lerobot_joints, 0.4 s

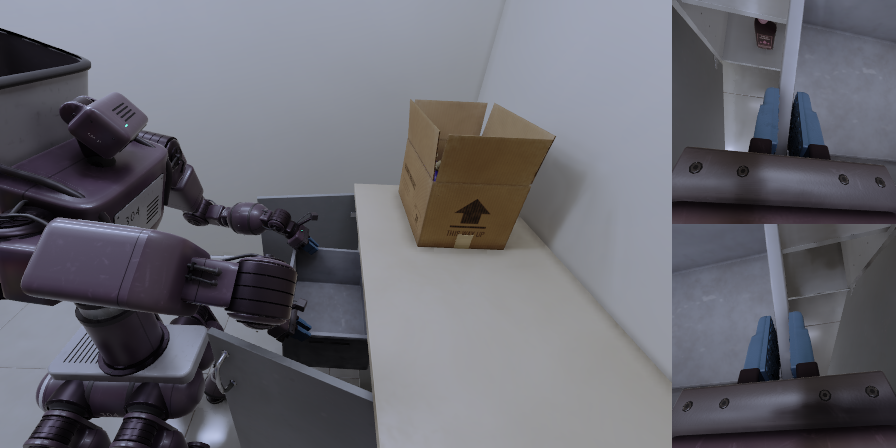R joints 103 26 -126 111 -160 75 142, 570 -39 751, 73 0 -68, 0 -100 -1, 13. L joints 8 32 -3 116 -164 57 21, 570 348 748, 71 -1 -71, 0 -100 0, 13. Torso joints 174. Camera 633 -596 1494, 2 83 -55, 100 1 4
{"right_j1.pos": 103.1, "right_j2.pos": 26.4, "right_j3.pos": -125.8, "right_j4.pos": 110.7, "right_j5.pos": -159.7, "right_j6.pos": 75.3, "right_j7.pos": 142.4, "right_grip.pos": 14, "left_j1.pos": 7.9, "left_j2.pos": 32.3, "left_j3.pos": -3.1, "left_j4.pos": 115.7, "left_j5.pos": -163.9, "left_j6.pos": 57.4, "left_j7.pos": 21.3, "left_grip.pos": 14, "t1.pos": 174.4}

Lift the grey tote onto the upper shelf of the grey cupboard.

{"right_j1.pos": 101.8, "right_j2.pos": 26.2, "right_j3.pos": -126.6, "right_j4.pos": 101.5, "right_j5.pos": -160.2, "right_j6.pos": 69.3, "right_j7.pos": 140.6, "right_grip.pos": 1, "left_j1.pos": 14.9, "left_j2.pos": 19.2, "left_j3.pos": 5.0, "left_j4.pos": 106.0, "left_j5.pos": -164.0, "left_j6.pos": 55.7, "left_j7.pos": 3.4, "left_grip.pos": 0, "t1.pos": 175.4}
